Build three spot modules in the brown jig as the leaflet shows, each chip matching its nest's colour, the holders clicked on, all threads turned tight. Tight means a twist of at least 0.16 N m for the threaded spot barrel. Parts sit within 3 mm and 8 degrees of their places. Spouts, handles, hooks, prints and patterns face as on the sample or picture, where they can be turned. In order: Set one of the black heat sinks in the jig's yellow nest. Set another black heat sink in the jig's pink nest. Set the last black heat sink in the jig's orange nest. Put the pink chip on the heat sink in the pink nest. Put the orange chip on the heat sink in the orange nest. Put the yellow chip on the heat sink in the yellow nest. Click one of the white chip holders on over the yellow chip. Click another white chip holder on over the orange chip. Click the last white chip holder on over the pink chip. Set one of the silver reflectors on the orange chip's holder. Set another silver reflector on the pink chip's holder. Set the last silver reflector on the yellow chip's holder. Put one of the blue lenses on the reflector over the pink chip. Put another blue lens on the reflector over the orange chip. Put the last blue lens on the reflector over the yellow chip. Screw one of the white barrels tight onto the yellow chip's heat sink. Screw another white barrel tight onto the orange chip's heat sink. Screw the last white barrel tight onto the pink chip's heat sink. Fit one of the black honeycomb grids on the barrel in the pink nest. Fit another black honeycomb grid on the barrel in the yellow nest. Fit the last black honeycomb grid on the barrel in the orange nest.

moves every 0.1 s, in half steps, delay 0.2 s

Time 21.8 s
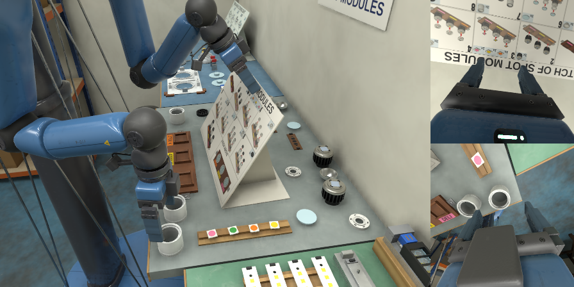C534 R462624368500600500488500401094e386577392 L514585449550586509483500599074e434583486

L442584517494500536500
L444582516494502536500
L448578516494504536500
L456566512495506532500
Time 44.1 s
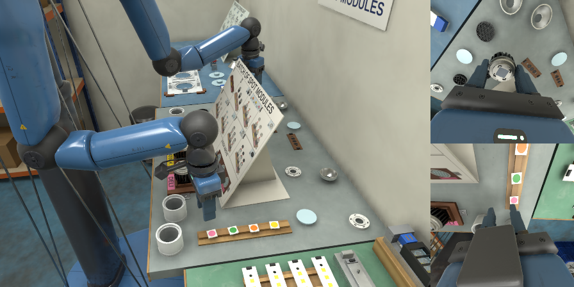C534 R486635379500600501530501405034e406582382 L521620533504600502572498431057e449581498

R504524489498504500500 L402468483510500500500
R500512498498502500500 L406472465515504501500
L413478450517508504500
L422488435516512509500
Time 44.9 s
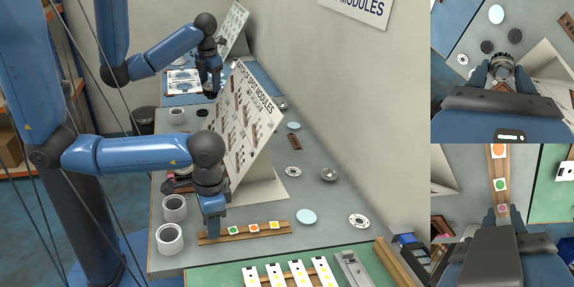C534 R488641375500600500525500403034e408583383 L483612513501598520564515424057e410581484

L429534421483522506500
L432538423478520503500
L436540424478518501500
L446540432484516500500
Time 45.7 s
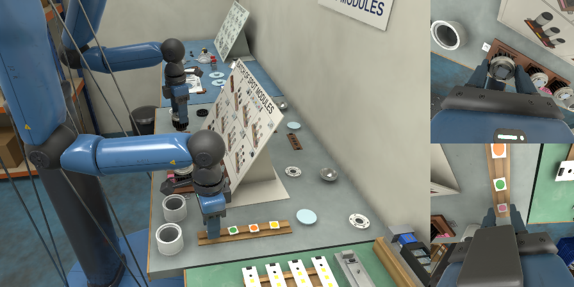C534 R488641375500600500525500403034e408583383 L460628485500600501543501410057e381568497

L500504498
hold
hold
hold
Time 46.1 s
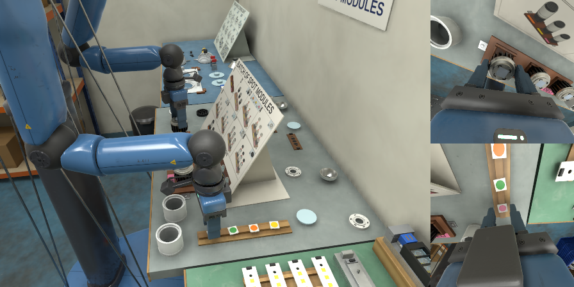C534 R488641375500600500525500403034e408583383 L459629484500600500543500410057e380568497

L500510500
L500520500
L502522500
L500520500
L500516500
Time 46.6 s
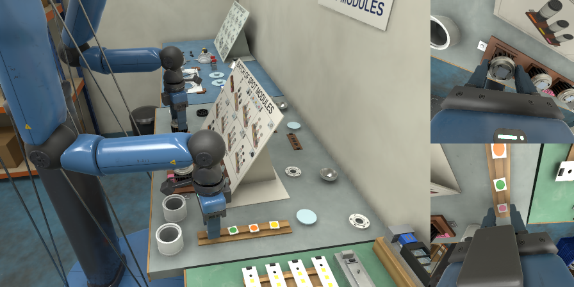C534 R488641375500600500525500403034e408583383 L459632484500600500543500410057e381568497

L500514500
hold
L500502500
hold
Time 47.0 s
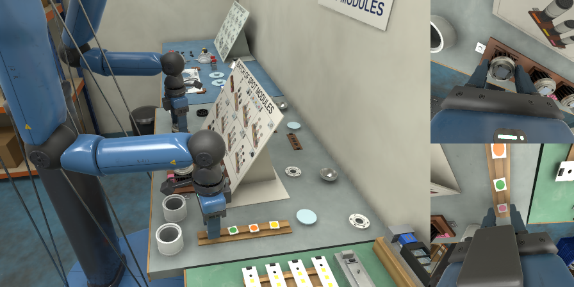C534 R488641375500600500525500403034e408583383 L459636484500600500543500410057e381568497

hold
R500508500 L500502500500502500512
R500514500
R500516500
R500514500
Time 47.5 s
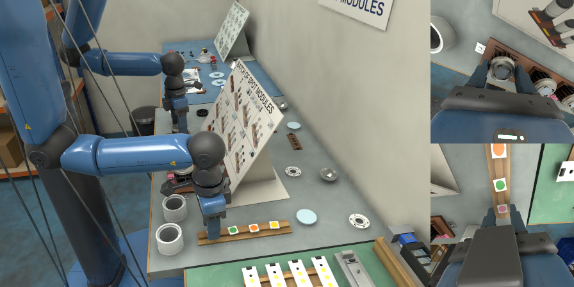C534 R488643375500600500525500403034e408583383 L459636484500600500542500409057e381568497

R500508500
hold
hold
R500498500500500500484
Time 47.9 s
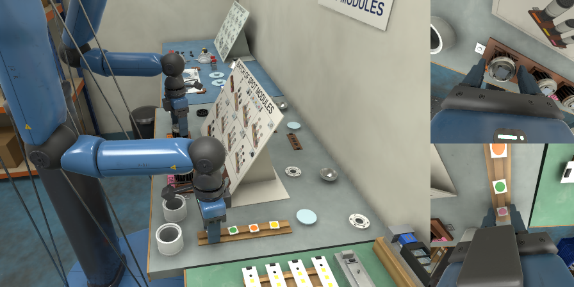C534 R488645375500600500525500403034e408583383 L459636484500600500542500409069e381568497

hold
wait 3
R500500500
L500492500
L500478500
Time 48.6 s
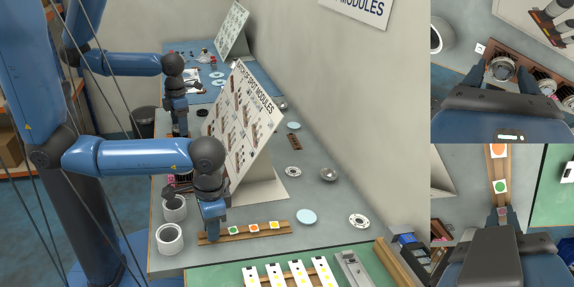C534 R488644375500600500525500403021e408583383 L459636484500600500542500409069e381568497

L500470500
L500470500
L500478500
hold
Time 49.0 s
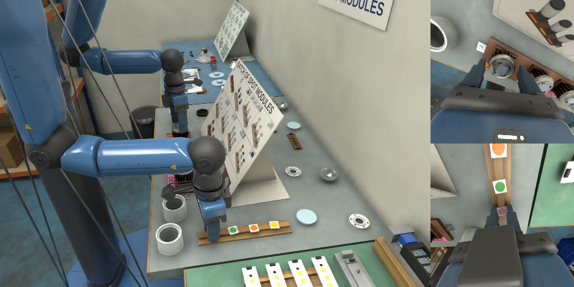C534 R488644375500600500525500403021e408583383 L460631484500600500542500409069e381568497

R500492500
R500480500
R497462507
R494442518
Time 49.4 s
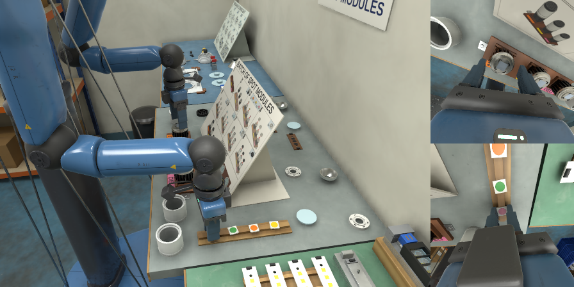C534 R488643375500600500525500403021e408583383 L460630484500600500542500409069e381568497

R484436540500502500500
R472446566500506500500
R465456583502506500500
R463466592502506502500
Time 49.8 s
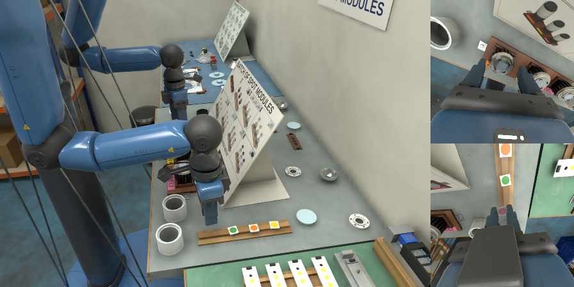C534 R485631381500600499524499403021e405582381 L460630484500600500542500409069e381568497

R461474595500506502500
R462476596502506502500
R462480596502506502500
R462484596502508500500
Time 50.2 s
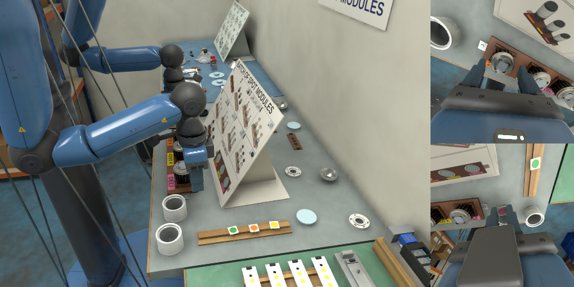C534 R477624402500600499520499402021e403582376 L459630484500600500542500409069e381568497

R465494590502508500500
R470506576
R479518554500502502500
R490522527500502502500
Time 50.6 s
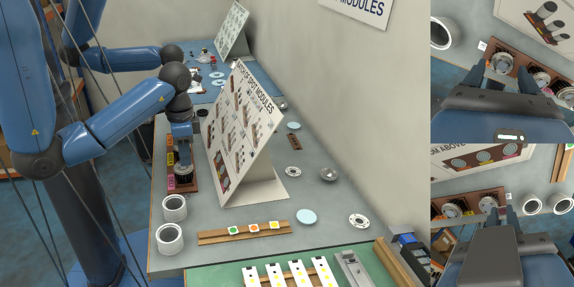C534 R469621421501600500514500401021e408582374 L460630484500600500542500409069e381568497

R498518509
hold
hold
R500502500
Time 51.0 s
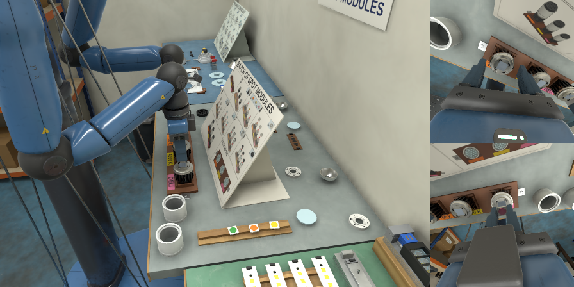C534 R467625427500600500513500401021e409582374 L460630484500600500542500409069e381568497

hold
R500500500
hold
hold
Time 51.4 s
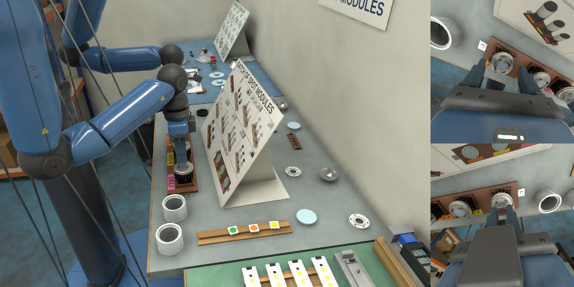C534 R467625427500600500513500401021e409582374 L460630484500600500542500409069e381568497

R500508500
R500516502500502500500
R498520502
R498520500
R500518500
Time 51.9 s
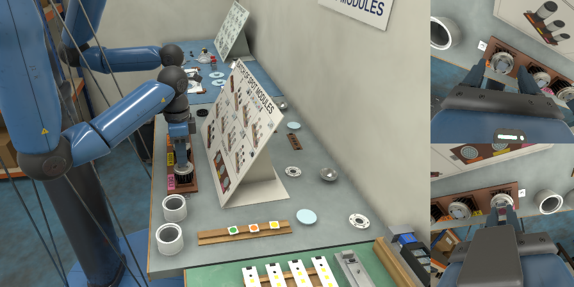C534 R467628427500600500513500401021e409582374 L460630484500600500542500409069e381568497

R502512500
R500506500
hold
hold
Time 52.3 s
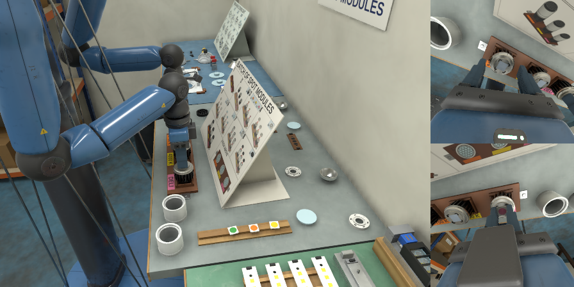C534 R467631427500600500513500401021e409582373 L460630484500600500542500409069e381568497

hold
hold
R500502500500500500510
R500502500500500500509
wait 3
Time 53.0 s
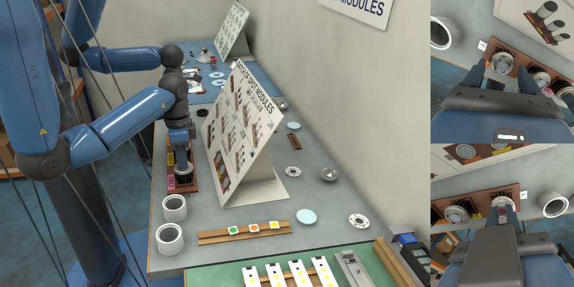C534 R467631427500600500513500401023e409582373 L459630484500600500542500409069e381568497

R500500500
R500490500 L502492498500500500465
R500478500 L505480493
R496468491 L516472478500504500500
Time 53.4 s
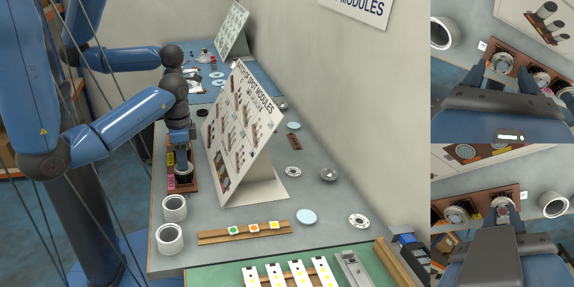C534 R467630427500600500513500401030e409582373 L460629484500600500542500409069e381568497

R490460475 L535466455502508498500
R481474453 L551466433501512496500
R470502429 L558472422499514496500
R465520418 L563476416499512496500
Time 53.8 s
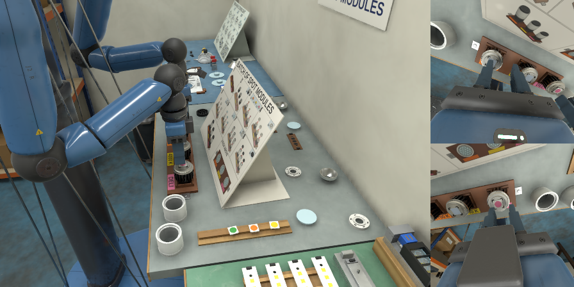C534 R465624421500600500513500401030e405582371 L467622475502600500537500407034e392573505

R466524421 L563478414499512494500
R473522441 L561482415499514494500
R482514463 L561484415499516494500
R492508481 L561484415499514494500
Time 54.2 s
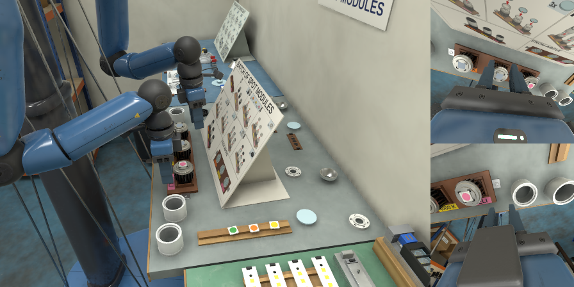C534 R458628405500600500513500401030e389577365 L480617456506600500527498404034e414581500

R498504492 L561486415499512496500
L561486413499508496500
L558484411499504494500
R500498500 L552484409501502496500
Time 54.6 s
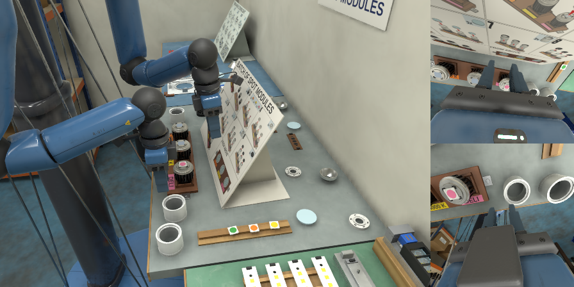C534 R457629403500600500513500401030e386576365 L494614436509600499518497402034e433583487

L545484406502498498500
L536488404
L525492400500498502500
L514500398501498506500
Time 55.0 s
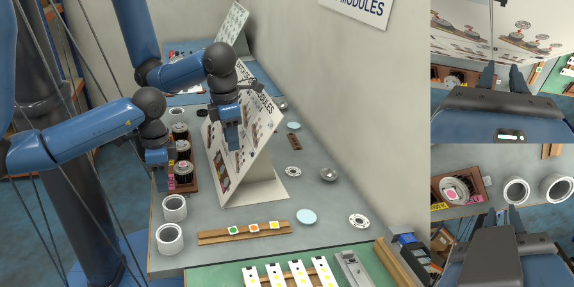C534 R457629403500600500513500401030e386576365 L504611415511599500518498402034e447580471

L508508398502500508500
L505526403502504508500
L507548412502504508500
L515568429500504508500
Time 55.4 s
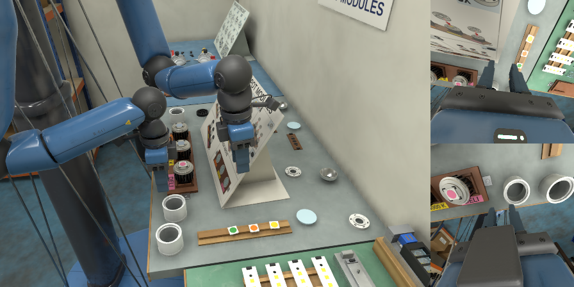C534 R457629403500600500513500401030e386576365 L507614393506600503518501402034e456572454

L521582446495504507500
L523586464495504505500
L522582479495504503500
L516564488
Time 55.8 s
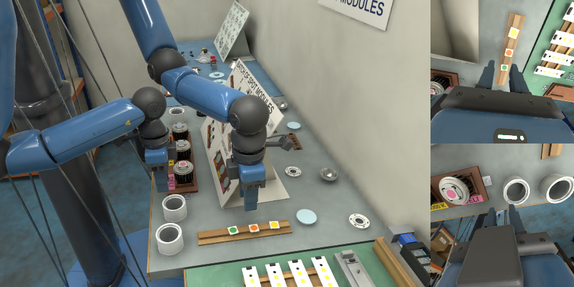C534 R457629403500600500513500401030e386576365 L511630380500600502515502401034e464563443

L509544496
L504524499
hold
hold
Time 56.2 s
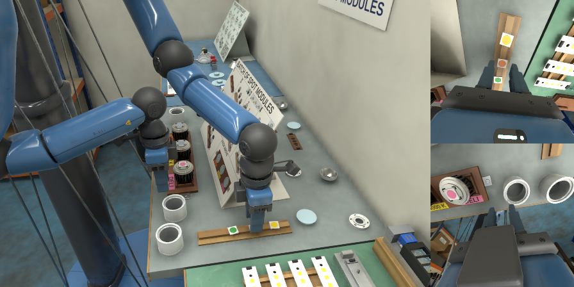C534 R457629403500600500513500401030e386576365 L513641378500600501514501401034e467559439

hold
R500500500
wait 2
L500508502
L500516502500502500500
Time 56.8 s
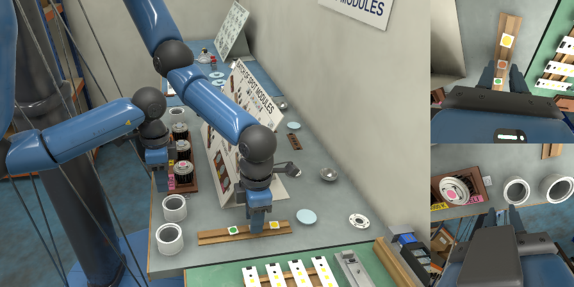C534 R457629403500600500513500401030e386576365 L513641378500600500514500401034e467559439

L500516500
L500514500500500500483
hold
L500502500
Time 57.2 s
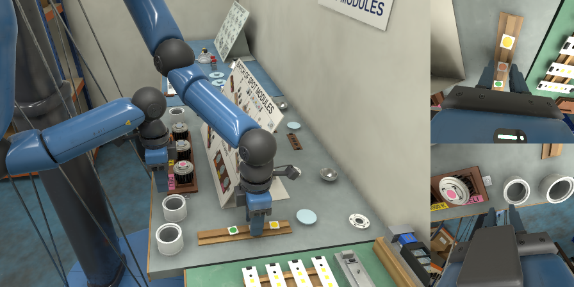C534 R457629403500600500513500401030e386576365 L513644378500600500513500401034e468557438

hold
hold
hold
L500498500
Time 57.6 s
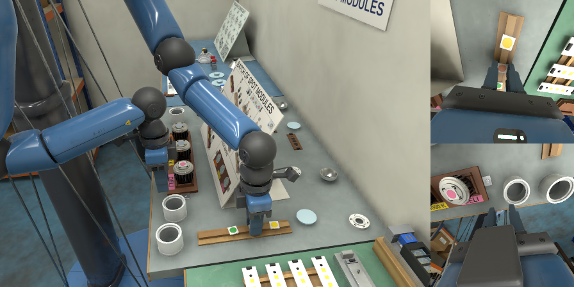C534 R457629403500600500513500401030e386576365 L513645378500600500513500401021e468557438

L500486500
L498470502500502500500
L490450510498508500500
L480434521497516503500
L467430538498526502500
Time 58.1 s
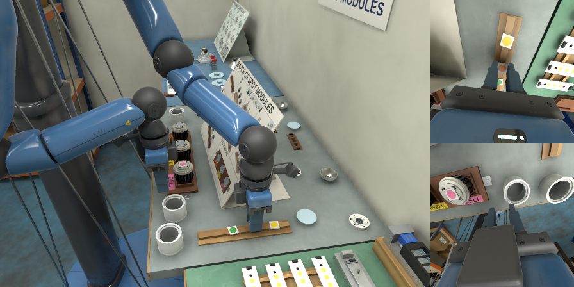C534 R457629402500600500513500401030e386576365 L513638379500600500510500401021e466562442

L457432555498534500500
L452440568498536500500
L450452581500534498500
L452466590501528496500
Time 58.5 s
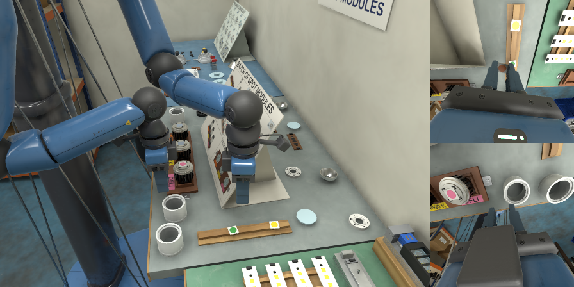C534 R457629403500600500513500401030e386576365 L504623390499600497488497401021e456573455

L456476598503518495500
L459486601503508495500
L461496603503498497500
L461500603503490497500
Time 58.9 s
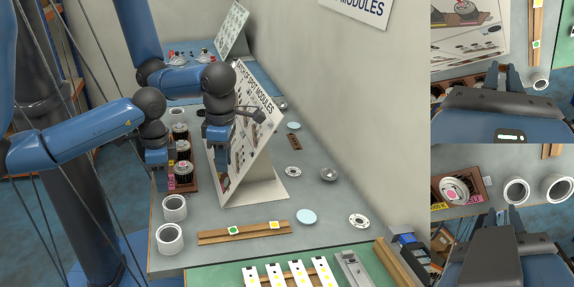C534 R457629403500600500513500401030e386576365 L494617411503600497473498404021e444581472

L461502603502486498500
L459504601502484500500
L457504602502484502500
L455502600502482502500
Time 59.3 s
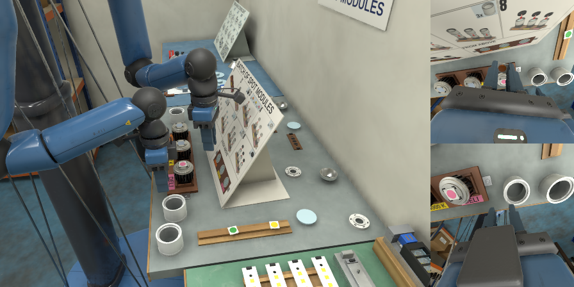C534 R457629403500600500513500401030e386576365 L485617434505600499483500402021e430583489

L454502598502482502500
L452504599503484503500
L450506597501484504500
L449508595500482502500
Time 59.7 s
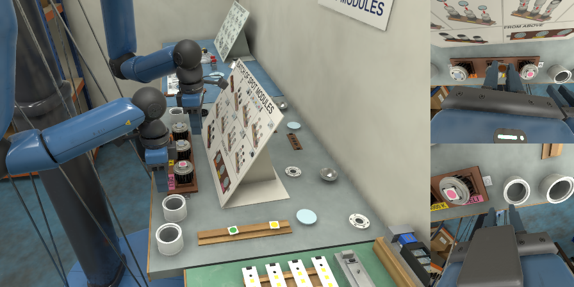C534 R457629403500600500513500401030e386576365 L475618456503600500496500400021e412580503

L449510595500482502500
L452514588501484504500
L457520575501486504500
L470524550502492502500
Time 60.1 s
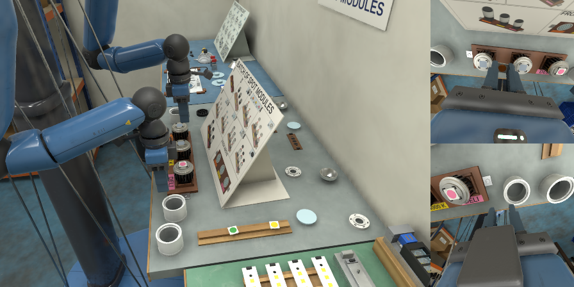C534 R457629403500600500513500401030e386576365 L464620477501600500509499400021e389572504

L485524526502496500500
L496518511
hold
hold
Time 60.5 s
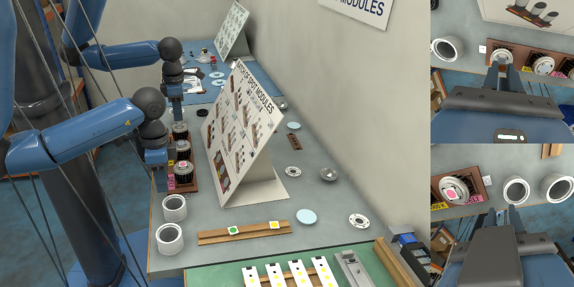C534 R457629402500600500513500401030e386576365 L459625484500600500513500401021e381568498

hold
hold
L500508500
L502516502
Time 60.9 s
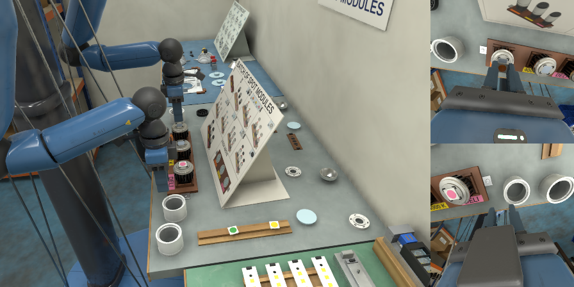C534 R457629403500600500513500401030e386576365 L459625484500600500513500401021e381568498

L502520502
L500522500500498500500
L500518500
L500512500
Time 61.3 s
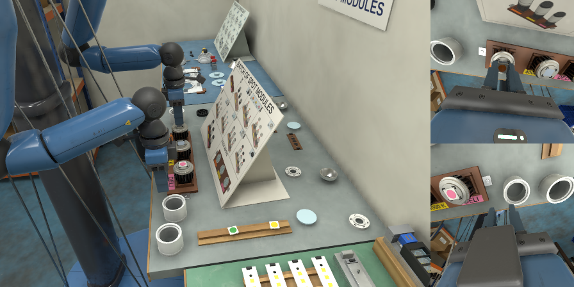C534 R457629403500600500513500401030e386576365 L460630484500600500514500401021e381568497

hold
L500502500
hold
hold
hold
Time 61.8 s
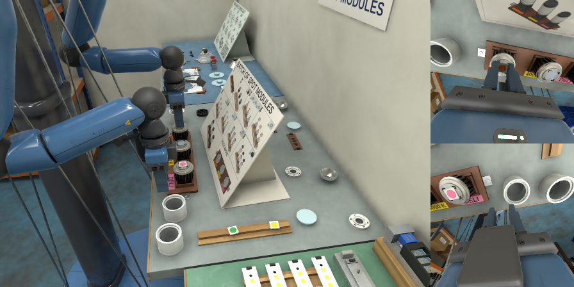C534 R457629403500600500513500401030e386576365 L460631484500600500514500401021e381568497

R504488499500500500504 L500500498
R511476495500502500500
R535474484502504500500
R562480474502506500500 L500500500500500500510
R583490467500510500500 L500500500500500500509
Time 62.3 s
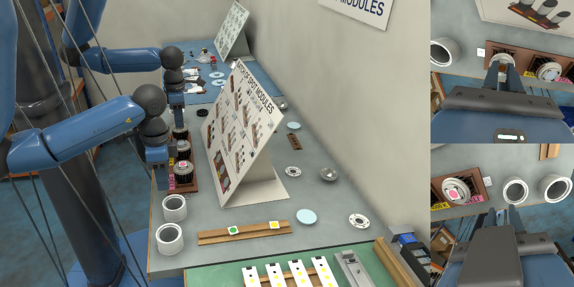C534 R459626402500600500512500401030e388577368 L459631484500600500514500401021e381568498

R592502461500510500500
R596508460502510500500
R596512460502510498500
R594514461500508498500
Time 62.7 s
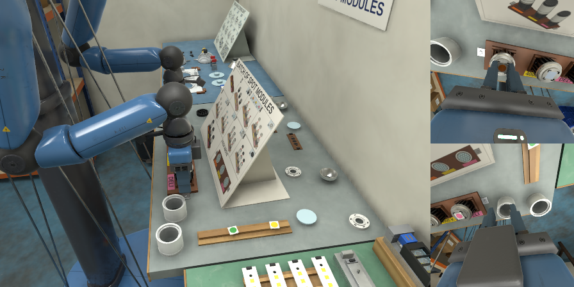C534 R477625394500600502505502400034e402582379 L459631484500600500514500401031e381568498

R594516463500506500500
R595518467500506500500 L498496500
R596520471 L500490500
R597524476498498498500 L500488500
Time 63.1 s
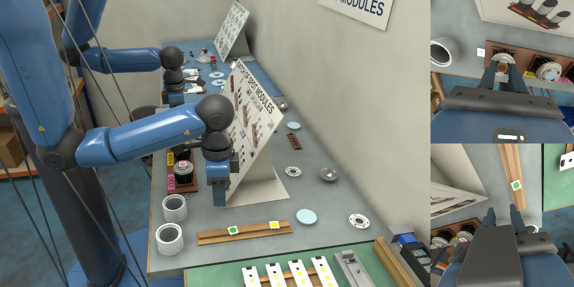C534 R498628385500600503499503400034e422583382 L459631484500600500514500401030e381568498

R595528483496494499500 L500490500
R578534491496492499500
R558536495498492500500 L500498500
R534532499498494500500
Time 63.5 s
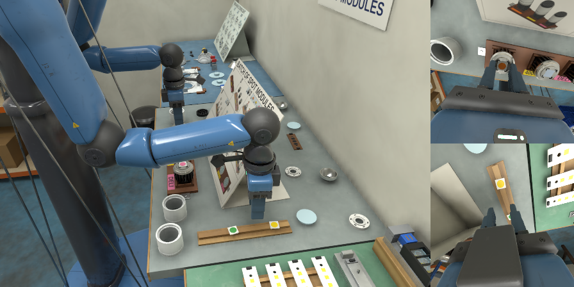C534 R519634381500600501501501400034e441580381 L459629484500600500514500401030e381568498

R515524501
R502514502
hold
hold
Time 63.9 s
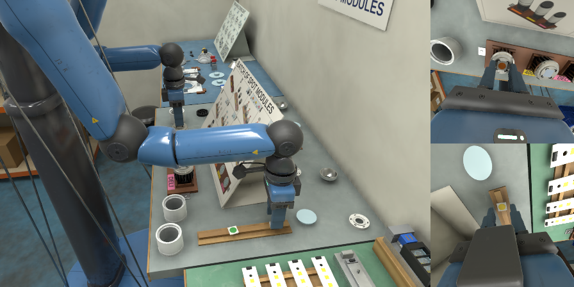C534 R526641380499600500504500400034e446579381 L459629484500600500514500401030e381568498

hold
hold
R498506500500502500500 L500492500
R498514500500504500500 L500484500500498500500
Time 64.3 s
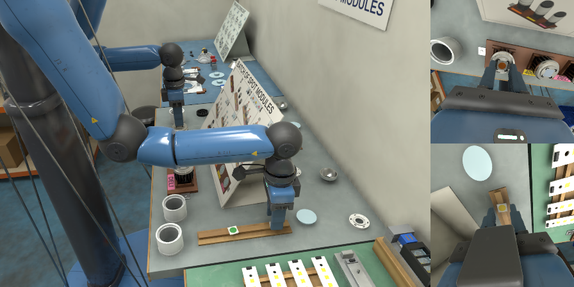C534 R526641380500600500504500400034e446579381 L459629484500600500514500401030e381568498

R500516500 L500480500500484500500
R500514500500502498483 L500478500500470500500
L500484500500470500500
R500502500500500500500 L500492500500478500500
